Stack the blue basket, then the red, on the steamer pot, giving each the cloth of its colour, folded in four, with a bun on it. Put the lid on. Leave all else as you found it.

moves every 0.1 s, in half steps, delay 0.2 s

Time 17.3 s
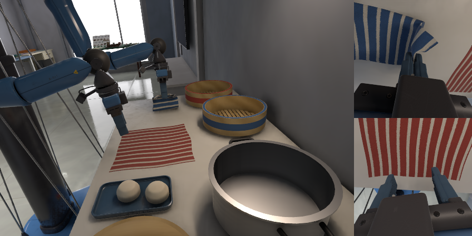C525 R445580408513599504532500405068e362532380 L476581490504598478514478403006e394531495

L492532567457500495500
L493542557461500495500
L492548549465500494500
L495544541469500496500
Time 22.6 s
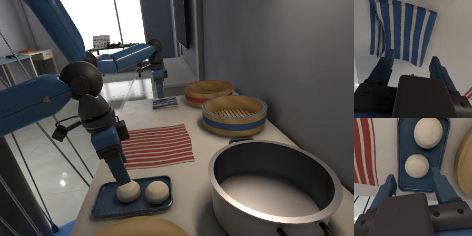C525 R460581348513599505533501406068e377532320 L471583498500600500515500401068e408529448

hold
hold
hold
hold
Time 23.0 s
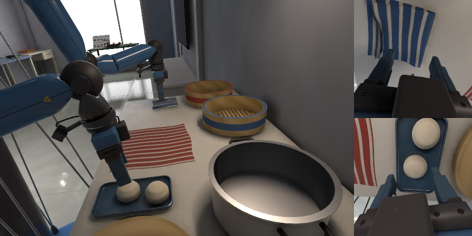C525 R459580350513599504533500406068e377532320 L470584499501600499515499401068e408529449

hold
hold
hold
hold
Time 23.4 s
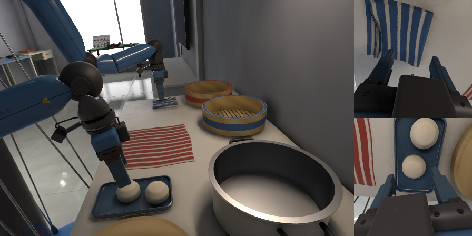C525 R460580349513599505533500406068e377532320 L471584498501600500515499401068e408529449

L514522496506498501500
L524546495512496503500
L520556498512496503500
L510552499
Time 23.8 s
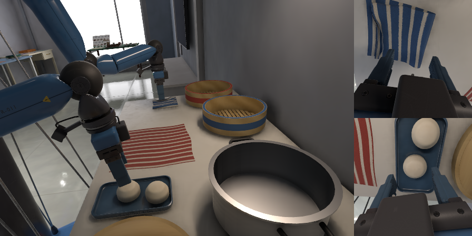C525 R459580349513599504533500406068e377532320 L473587498500600502516502401068e409529448

L502540500
L500526502500500500488
L499512506502500500500
L499508510504500500477
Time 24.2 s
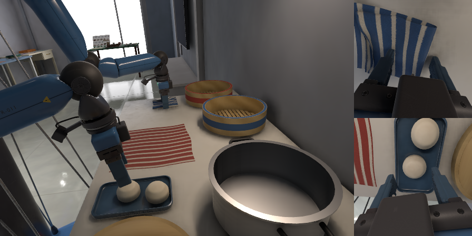C525 R460580349513599504533500406068e377532320 L474598498499600506517506402068e411528449

L498508516506500501500
L496508521506500501465
L497508523508500501500
L495508525508498501479
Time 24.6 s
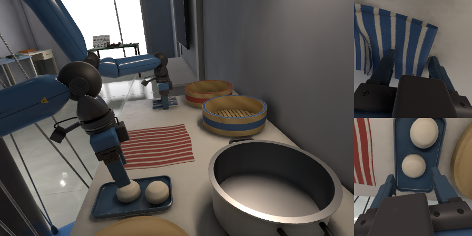C525 R459580348513599505533500406068e377532320 L475598499499600507517507402051e411528449

L495506525508498501500
L495506523506500501490
L496506521506500501490
L496506521506500501493
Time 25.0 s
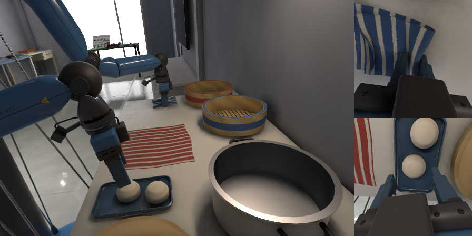C525 R459580349513599505533500406068e377532320 L474598502498599511518511402017e411528449

L496506519506500501493
L498506518506500501493
hold
L499506506
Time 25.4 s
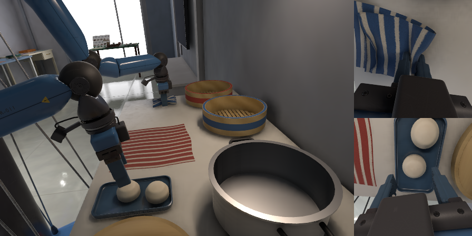C525 R459580349513599505533500406068e377532320 L473598505498599513517513402015e412528450

hold
hold
hold
hold
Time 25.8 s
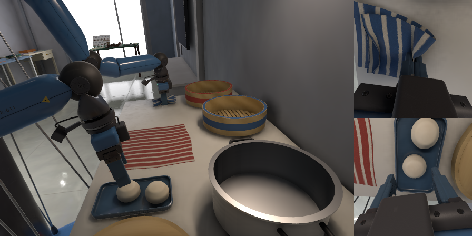C525 R459580349513599505533500406068e377532320 L473598506497599515517515403005e412528450

hold
L498504502
L498498504
L499484506498500500500
L497458512490500497495
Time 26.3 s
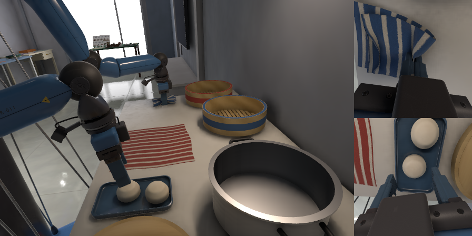C525 R459580349513599504533500406068e377532320 L473598507497599515517515403005e412528450

R500500500500500502500 L496436521481502496500
R496500498496500515500 L495424525481514496500
R494500499491500525500 L497418523489528495500
R498498498492500519500 L498420518500546496500
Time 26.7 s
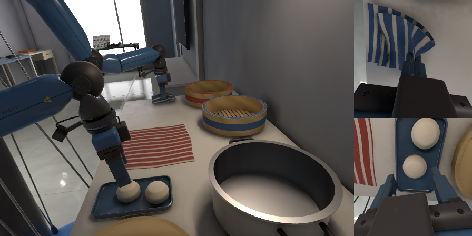C525 R459581349508600503533500406068e379532321 L472585511500600504513504401003e413527455

L500422514509562495500
L502428504513568494500
L509434491513568494500
L526446467511558495500
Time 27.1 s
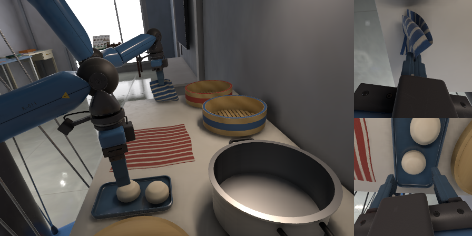C525 R459580349500600500533500406068e384532323 L472568514507599508472509405003e412527455

L544460444509546493500
L556474427507538493500
L561484418505534493500
L562490414505534491500
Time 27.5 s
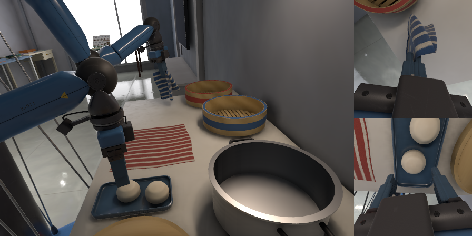C525 R459580349500600500533500406068e384532323 L481559503515598511439518423003e412528450

L562490412505532491500
L562488414505532491500
L562488414505532491500
L564488416505532491500
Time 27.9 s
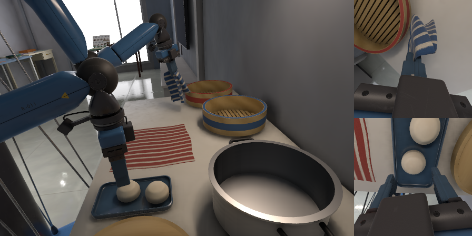C525 R459580349500600500533500406068e384532323 L495557484523597511423525441003e414528445

L564488414505534491500
L564490414505534491500
L562490414505532493500
L562488414505532493500
